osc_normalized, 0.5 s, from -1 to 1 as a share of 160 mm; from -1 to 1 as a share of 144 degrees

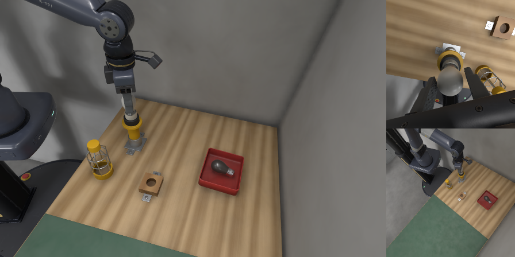R 497 -62 184, 0 0 -100, 19 -98 0, 49. Camera 614 -573 604, 10 69 -72, 99 -7 7

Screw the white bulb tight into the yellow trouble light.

[-0.002, 0.002, -0.001, 0.000, 0.001, 0.389, 0.10]
